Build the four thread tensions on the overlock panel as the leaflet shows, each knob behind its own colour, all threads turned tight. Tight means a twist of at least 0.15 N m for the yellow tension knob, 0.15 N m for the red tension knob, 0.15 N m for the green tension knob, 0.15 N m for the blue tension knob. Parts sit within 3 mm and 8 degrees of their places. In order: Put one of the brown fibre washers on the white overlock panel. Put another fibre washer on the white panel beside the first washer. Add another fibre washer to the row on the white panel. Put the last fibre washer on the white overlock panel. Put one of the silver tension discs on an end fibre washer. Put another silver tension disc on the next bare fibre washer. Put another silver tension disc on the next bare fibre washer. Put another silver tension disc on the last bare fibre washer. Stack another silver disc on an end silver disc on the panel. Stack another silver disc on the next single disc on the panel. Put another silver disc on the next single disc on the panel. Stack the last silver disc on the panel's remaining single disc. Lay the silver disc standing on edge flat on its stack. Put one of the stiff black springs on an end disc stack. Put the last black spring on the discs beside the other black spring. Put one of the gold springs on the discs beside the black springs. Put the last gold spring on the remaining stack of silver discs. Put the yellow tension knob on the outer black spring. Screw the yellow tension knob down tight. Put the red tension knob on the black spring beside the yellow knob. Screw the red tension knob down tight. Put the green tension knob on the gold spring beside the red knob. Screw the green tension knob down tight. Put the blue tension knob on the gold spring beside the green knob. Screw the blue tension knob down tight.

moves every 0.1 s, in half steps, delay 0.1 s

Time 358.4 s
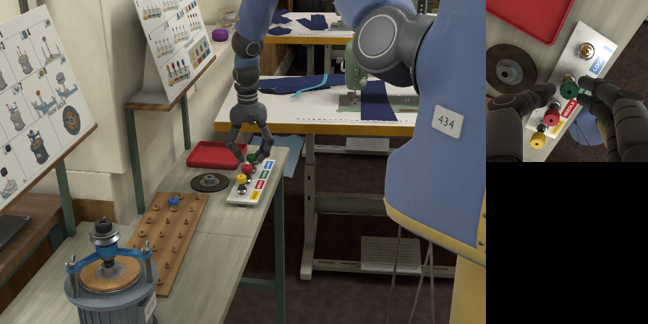C526 R495716697501600500592499539033t500471677i515527678m485527678e528525671

R501498496499402501500e455504482
R501498496499402501500
R504496499500404500500
R501496499500436500500e469508491
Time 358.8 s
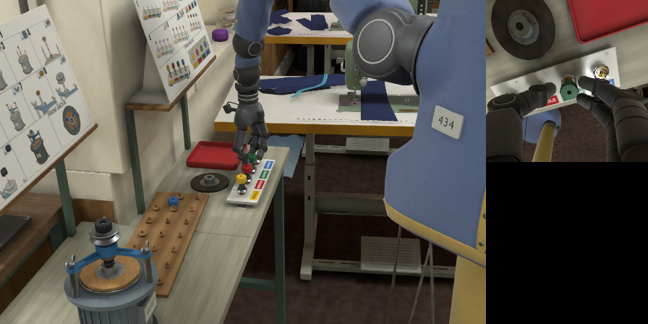C526 R495716697500600500541500591033t500471677i515527678m485527678e518523666

R501498499500476500500
hold
Rt500502500i500498500m500498500
Rt500505500i500495500m500495500
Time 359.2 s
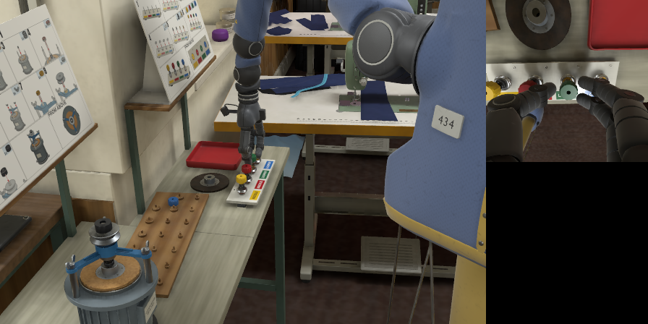C526 R496716697500600500530500595033t500471677i515527678m485527678e517523666

hold
Rt500505500i500496500m500495500
Rt500505500i500495500m500495500
Rt500505500m500495500
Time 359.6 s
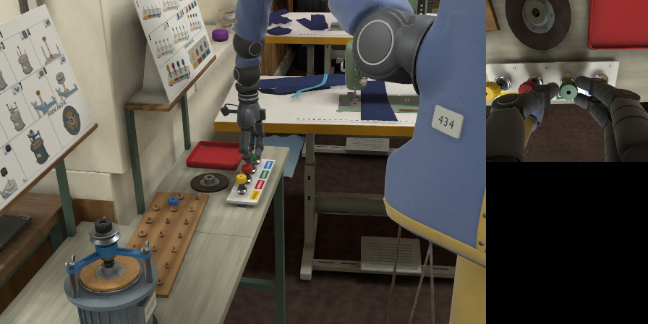C526 R495716697500600500531500595023t500477677i515522678m485522678e517523666

Rt500503499i500498499m500499499
Rt500511495i500492497m500492497
Rt500520491i500485494m500485494
Rt500523489i500482493m500482493
R501496499500502500500
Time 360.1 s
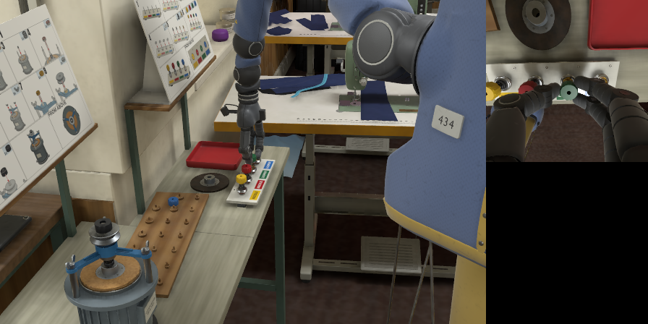C526 R495716697500600500531500595018t500479676i515520677m485520677e517523666

R501496499500534500500t500523490m500482493
R500496497501576501500
R500496500501598501500t500522490e542516529
R500496500499600501500
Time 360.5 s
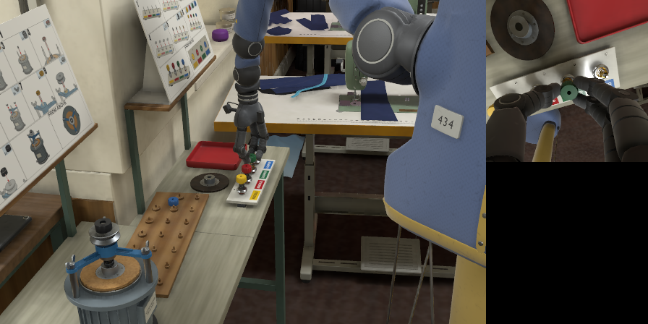C526 R495716697500600501571500570017t500480676i515519677m485520677e523524669

R501496499499602501500
R501496499500602500500e541520527
R500496497500602500500
R500496497501600501500
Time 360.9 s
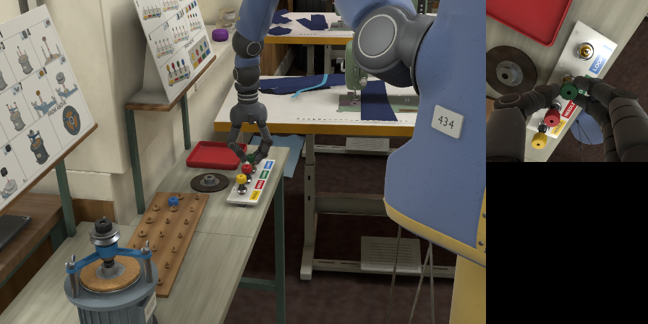C526 R495716697500600500600500499017t500480676i515519677m485520677e534526674

R501496496501600501500e541526527
R501496496500602500500
R500496497500602500500e542532526
R500496497500600500500
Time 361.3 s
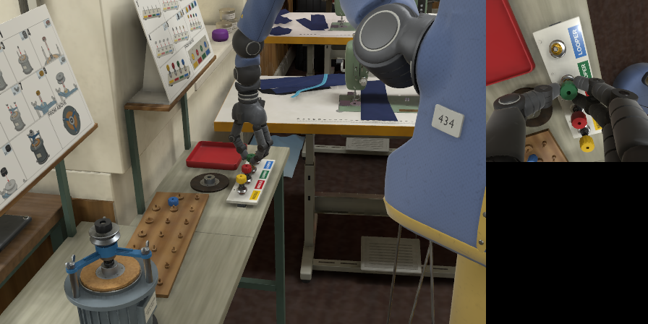C526 R495716698500600500577500436017t500479676i515519677m485519677e542529678

R501496496500600500500
R500496497500602500500e538536525
R499496496501602501500
R501496496503602500500e539540523
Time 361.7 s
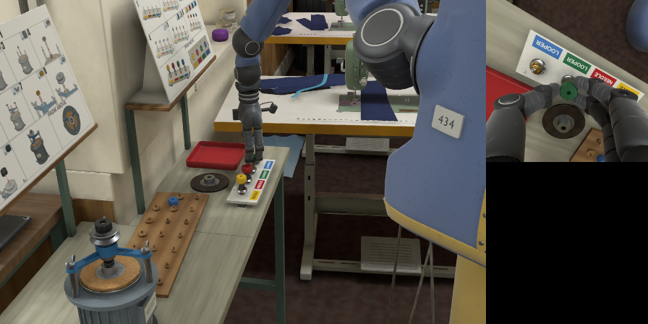C526 R496716698500600500510500401017t500479676i515519677m485519677e553534683

R499496496500600500500
R499496496500600500500
R499496496500602500500e535544519
R499496496500602500500
